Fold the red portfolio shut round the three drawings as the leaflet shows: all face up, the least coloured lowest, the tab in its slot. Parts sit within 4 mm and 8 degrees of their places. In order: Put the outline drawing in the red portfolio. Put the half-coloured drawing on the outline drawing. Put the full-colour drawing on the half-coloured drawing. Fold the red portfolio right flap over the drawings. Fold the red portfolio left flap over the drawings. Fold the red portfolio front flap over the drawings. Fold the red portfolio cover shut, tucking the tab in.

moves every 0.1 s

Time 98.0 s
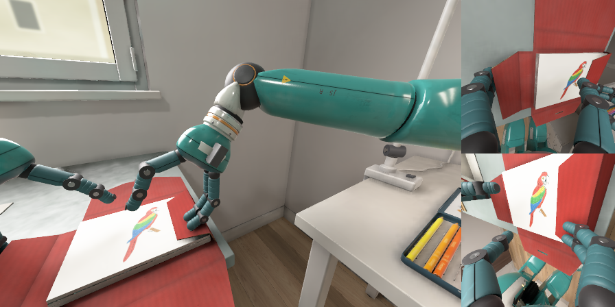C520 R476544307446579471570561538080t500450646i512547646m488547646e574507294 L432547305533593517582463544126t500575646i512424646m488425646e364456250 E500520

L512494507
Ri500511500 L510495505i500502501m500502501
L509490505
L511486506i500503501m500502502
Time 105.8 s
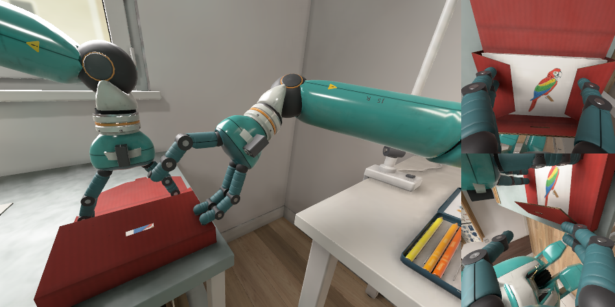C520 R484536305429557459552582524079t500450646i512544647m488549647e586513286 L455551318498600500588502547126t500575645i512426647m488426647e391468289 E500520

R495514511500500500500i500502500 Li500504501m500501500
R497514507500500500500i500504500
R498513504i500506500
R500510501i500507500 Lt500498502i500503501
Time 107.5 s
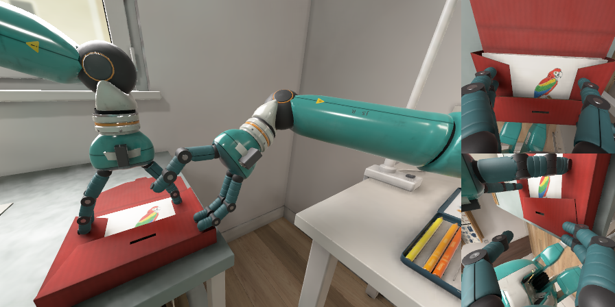C520 R483541307429557459552582524079t500450646i512547647m488547647e583515286 L455551318498600499588502547126t500575645i512426646m488425647e391468289 E500520

R501506499i500512499
R501508499m500508500 L499506498
Ri500512499 L499503499
L499498499
Ri500513499 L499492499
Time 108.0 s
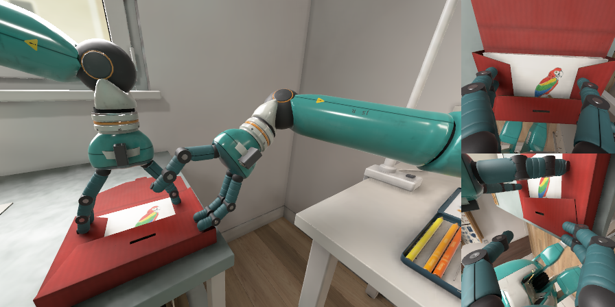C520 R483541307429557459553582524079t500451646i512547647m488546647e583515286 L455550317498600499589502546126t500574646i512428647m488426647e391468289 E500520

Rm500509500 L500488500500500499500t500495500i500505500m500505500
Ri500514499m500510499 L499491504500496500500t500489500i500511500m500512500
L497497509500492500500t500489500i500510499
Rm500510499 L496500513499488500500t500491499i500509499m500510499
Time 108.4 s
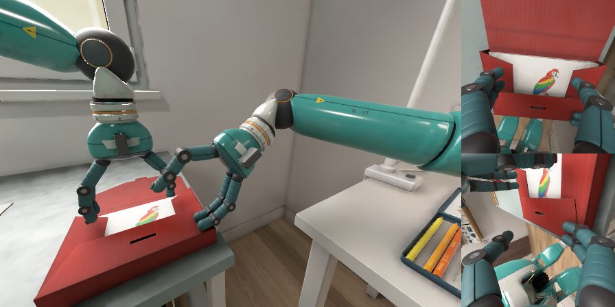C520 R483541307429558459553582524079t500450646i512547647m488547647e583515286 L454547319498600499586502551110t500564646i512438648m488436647e391466289 E500520

Ri500515499 L495501516499485500500t500493499i500509499m500511499
Rm500511499 L494501518500483500500t500495500i500511500m500511500
L494501519500483501500t500494500i500511500m500512500
L495501519500483501500t500493500i500512498m500513497
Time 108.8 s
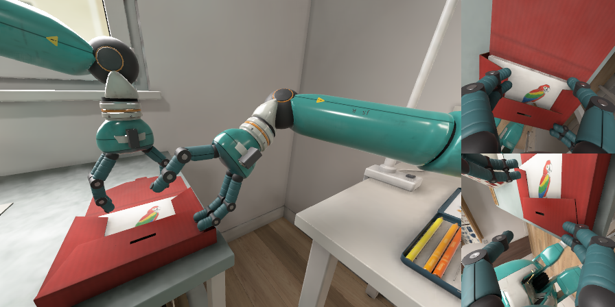C520 R483541307429558459553582524079t500450646i512547647m488547647e583515286 L452547327498600497568503573088t500556646i512451647m488451647e392467289 E500520

R502508499i500515498m500511499 L495501518500483500500t500492500i500511494m500512494e504498503
Ri500516498 L494501518500483500500t500492500i500512488m500513487
Rm500512499 L494500519500483500500t500492499i500512486m500511487
L495501518499482501500t500492495i500504493m500504493
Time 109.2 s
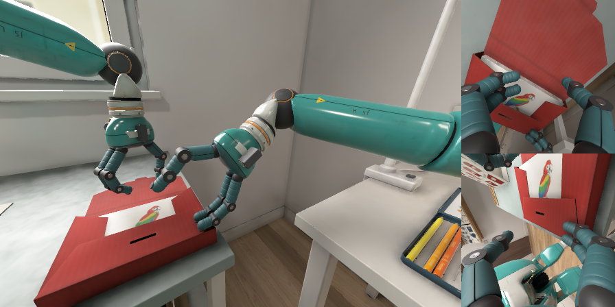C520 R483541307429557459552582524080t500450646i512547647m488547647e583515286 L449547335499600497547503588062t500546645i512467634m488467633e394467291 E500520

L495501518500482501500t500491491i500504494m500503495
Ri500516498 L495500518500483500500t500490488
L494501518500483500500t500487490i500502499m500502499
Ri500517498 L494503518500483501500t500486497i500507497m500508497
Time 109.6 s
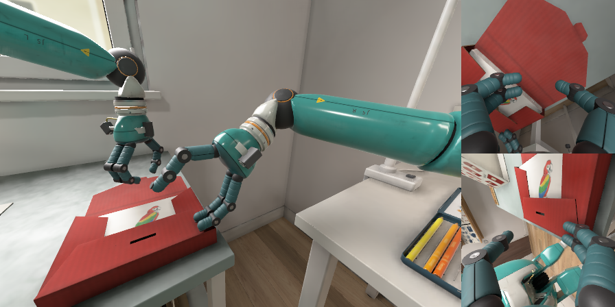C520 R483541307429557459552582524080t500451646i512548647m488548647e583515286 L447547342500600496522504597046t500532633i512469631m488469631e396469293 E500520

Rm500512498 L495505517500483501500t500501500i500499500m500500499
L495507517500483500500t500502497i500499500m500499500
L495508517500483500500
Rm500512499 L494508517500483500500t500501497
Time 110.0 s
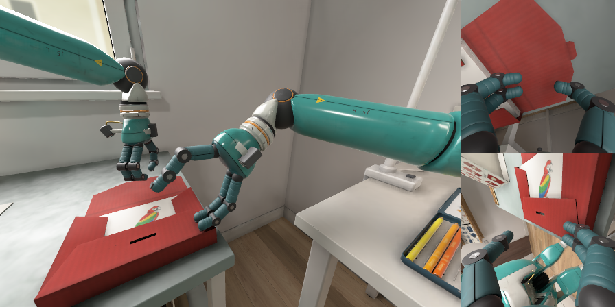C520 R483541307429557459552582524080t500451646i512548647m488548646e583515286 L445550349501600495496505600045t500532630i512469631m488470630e400471295 E500520

Rm500512499 L494508516500483501500t500500499
Ri500517498 L494508516500483501500
L495508516500483500500
L494508517500483500500
